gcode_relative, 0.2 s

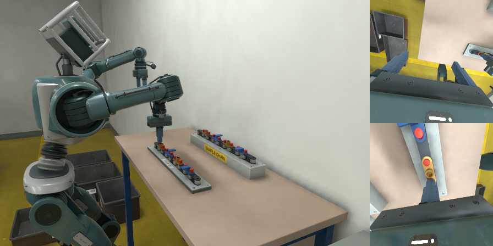R 413 45 918, 0 0 -100, -100 -1 0, 0. L 422 365 1128, 0 0 -100, 0 -100 0, 110. Base. Camera 2 -1126 1316, 41 88 -25, 91 -42 0

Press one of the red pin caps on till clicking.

T1 G91 G1 X0.2 Y-32.6 Z4.4 A0.0 B0.0 C0.0 S0.2
M100 (base) 0.1 0.3 0.0
